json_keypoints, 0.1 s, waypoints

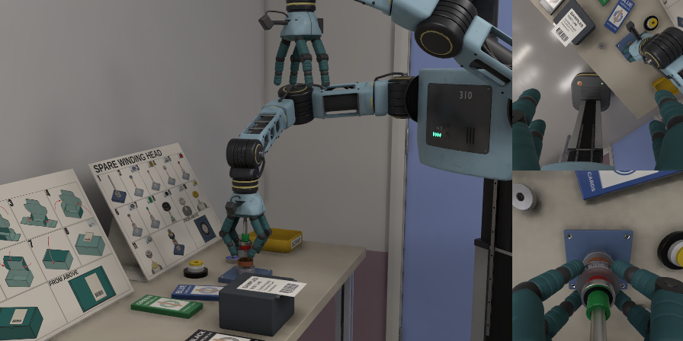R 529 -218 72, 0 0 -100, 68 -74 0, 27, tips 19 -21 131, 19 22 131, -19 22 131, -19 -22 131. L 470 -72 458, 0 0 -100, 0 -100 0, 112, tips 19 66 131, 19 -66 131, -19 -66 131, -19 66 131. Base. Camera 1129 1090 498, -43 -89 -17, -90 43 -1
{"right": {"points": [528.9, -218.2, 191.8, 512.9, -200.6, 71.9, 544.6, -235.1, 71.7], "thumb": [19.0, -21.3, 130.7], "index": [18.6, 21.8, 130.8], "middle": [-18.6, 22.1, 131.0], "ring": [-18.6, -21.6, 131.0]}, "left": {"points": [470.0, -72.1, 578.1, 469.9, -137.6, 458.0, 469.9, -5.9, 458.3], "thumb": [18.6, 66.1, 131.0], "index": [18.6, -66.1, 131.0], "middle": [-18.6, -66.1, 131.0], "ring": [-18.6, 66.1, 131.0]}, "base": [0.0, 0.0, 0.000]}

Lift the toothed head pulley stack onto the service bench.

{"right": {"points": [529.6, -218.8, 192.0, 516.6, -204.5, 72.1, 542.2, -232.4, 72.0], "thumb": [19.0, -20.3, 130.7], "index": [18.6, 18.8, 129.8], "middle": [-18.6, 19.1, 130.0], "ring": [-18.6, -18.6, 130.0]}, "left": {"points": [470.4, -71.7, 578.1, 470.5, -137.4, 458.0, 470.5, -5.7, 458.2]}, "base": [-0.2, -0.3, 0.000]}
